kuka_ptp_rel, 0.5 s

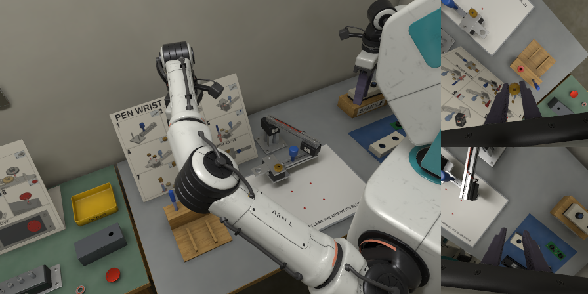R joints 141 68 -121 114 -67 98 33, 369 -333 218, 0 0 -100, 18 -98 0, 36. L joints 121 20 -112 59 119 -97 66, 562 178 264, 0 1 -100, -52 85 1, 23. Torso joints 306. Base. Camera 32 523 888, 54 -44 -71, -69 -72 -8

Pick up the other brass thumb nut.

L: PTP_REL {A1 1.71, A2 -9.67, A3 2.49, A4 3.99, A5 4.29, A6 2.40, A7 13.31}
L: GRIP(0.3)
